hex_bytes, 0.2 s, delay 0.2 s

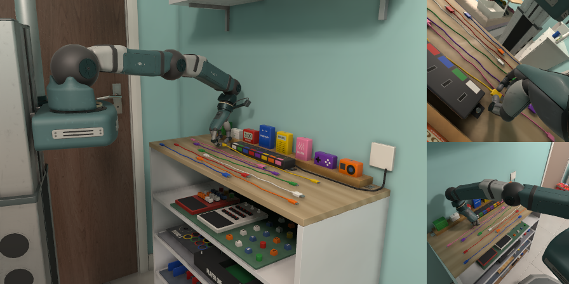R 40 360 1400, 21 98 2, -75 17 -64, 4, tips 18 33 106, 18 60 108, 6 44 64. Base. Camera 376, 0 24 97, 100 -1 0

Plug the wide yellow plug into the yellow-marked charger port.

8AA7EA65785A8848DCFFF800800800800800800800800800800800800
